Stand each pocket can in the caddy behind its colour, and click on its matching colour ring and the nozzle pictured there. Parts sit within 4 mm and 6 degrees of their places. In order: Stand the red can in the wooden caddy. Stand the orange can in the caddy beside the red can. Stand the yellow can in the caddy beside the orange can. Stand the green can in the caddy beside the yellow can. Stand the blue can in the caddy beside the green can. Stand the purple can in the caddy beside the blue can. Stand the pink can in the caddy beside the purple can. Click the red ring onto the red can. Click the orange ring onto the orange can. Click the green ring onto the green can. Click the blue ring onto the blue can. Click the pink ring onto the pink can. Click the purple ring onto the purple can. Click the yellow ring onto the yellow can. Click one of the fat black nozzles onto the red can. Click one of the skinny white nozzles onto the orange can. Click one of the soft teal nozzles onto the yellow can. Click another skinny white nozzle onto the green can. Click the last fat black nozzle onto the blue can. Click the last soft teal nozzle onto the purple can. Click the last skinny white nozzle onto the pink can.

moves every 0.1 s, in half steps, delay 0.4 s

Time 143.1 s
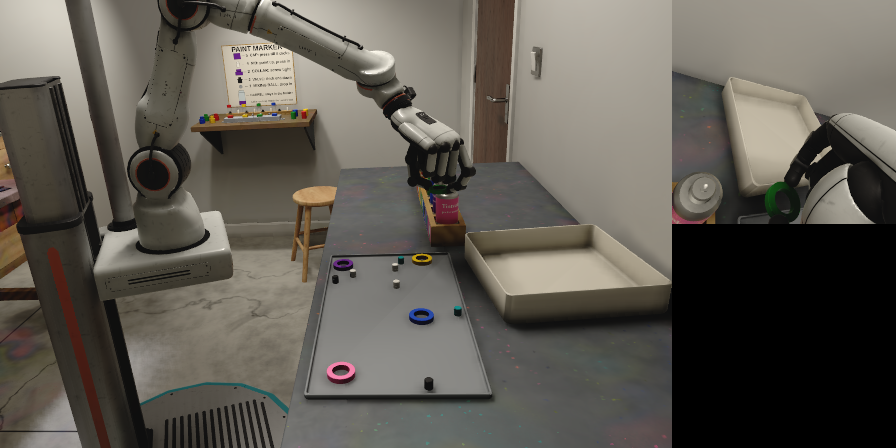C521 R552596533503600497580496440021t524538654i524596656m509564589r486561579l468560572e426492545

R515488607502466501500
R516490610504468500500
R516494610504470500500
R517498612503474499500
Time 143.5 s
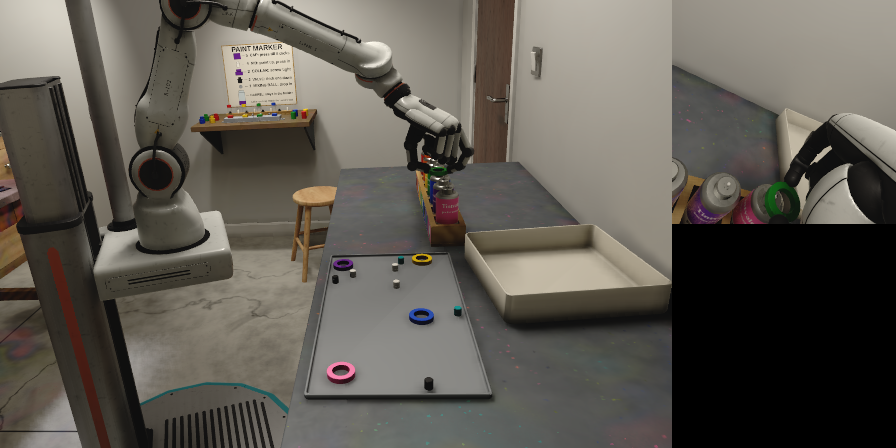C521 R556592555503600497594496465021t524538654i524596656m509564589r486561579l468560572e425492548

R516502610503480499500
R513514597
R513524584
R509532555
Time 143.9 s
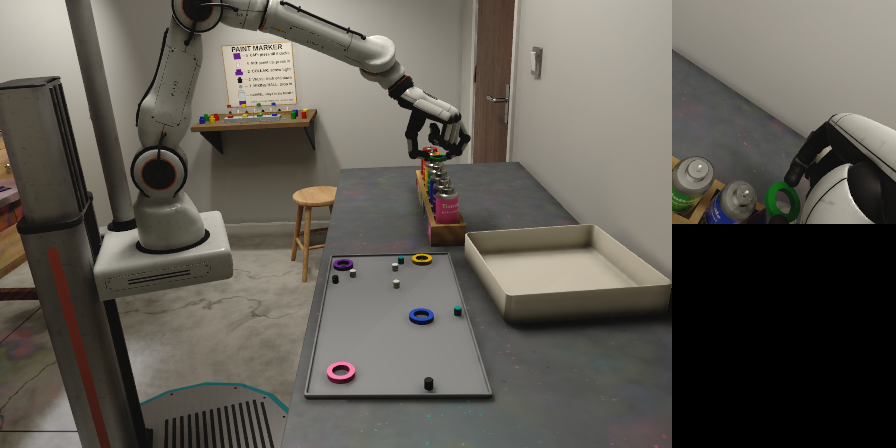C521 R560591579503600498599497487021t524538654i524596656m509564589r486561579l468560572e429494552

R503528526
R499516506
hold
R499498497
